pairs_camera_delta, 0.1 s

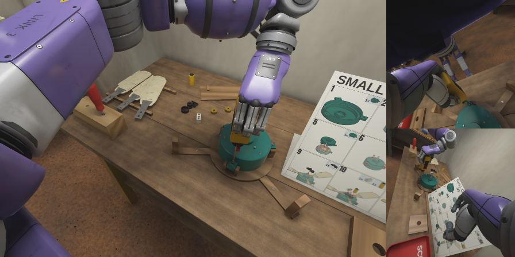R 478 76 162, 0 68 73, -34 -69 64, 16, tips 17 25 106, 17 69 108, 6 44 74, -10 40 66. L 105 -16 390, -2 67 74, 35 -69 63, 36, tips 19 -21 125, 20 -72 126, 3 -70 125, -12 -64 121. Base. Head 32 47. Camera 492, 0 -68 -73

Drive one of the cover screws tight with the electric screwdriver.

R: position x=+0 y=+0 z=+0 grip=+1 thumb thumb_x=+0 thumb_y=+0 thumb_z=+0 index index_x=+0 index_y=+0 index_z=+0 middle middle_x=+0 middle_y=+0 middle_z=+0 ring ring_x=+0 ring_y=+0 ring_z=+0 | L: position x=+0 y=+0 z=+1 rotation rx=+0.2 ry=+7.4 rz=+7.9 grip=-15 thumb thumb_x=-13 thumb_y=-29 thumb_z=-10 index index_x=+1 index_y=+19 index_z=-5 middle middle_x=+1 middle_y=+8 middle_z=-3 ring ring_x=+1 ring_y=+0 ring_z=+0 | base forward=+0 left=+0 turn_left=+0.0
